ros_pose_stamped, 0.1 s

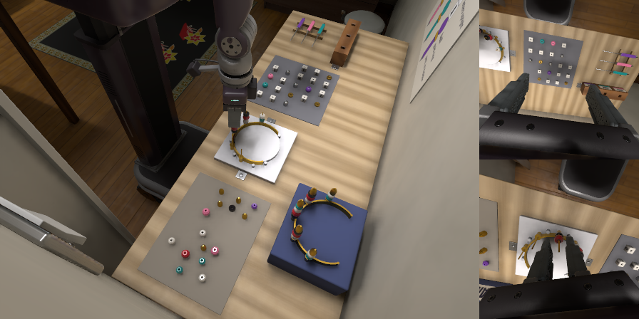R 312 -148 861, 0 0 -100, -44 90 0, 24. L 345 137 1061, 0 0 -100, 0 100 0, 94. Base. Camera 518 -566 1398, -22 49 -84, 90 44 3
right_pose: {position: {x: 0.3122, y: -0.1482, z: 0.8614}, orientation: {x: 0.224, y: -0.975, z: 0.002, w: 0.002}}
right_gripper: {position: 0.0245}
left_pose: {position: {x: 0.3452, y: 0.1369, z: 1.0614}, orientation: {x: 0.000, y: -1.000, z: 0.002, w: 0.002}}
left_gripper: {position: 0.0940}
base: {forward: 0.0000, left: 0.0000, turn_left: 0.000}

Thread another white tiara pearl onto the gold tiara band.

right_pose: {position: {x: 0.3119, y: -0.1521, z: 0.8867}, orientation: {x: 0.220, y: -0.976, z: 0.002, w: 0.003}}
left_pose: {position: {x: 0.3449, y: 0.1369, z: 1.0617}, orientation: {x: 0.000, y: -1.000, z: 0.002, w: 0.001}}
base: {forward: 0.0000, left: -0.0002, turn_left: 0.001}
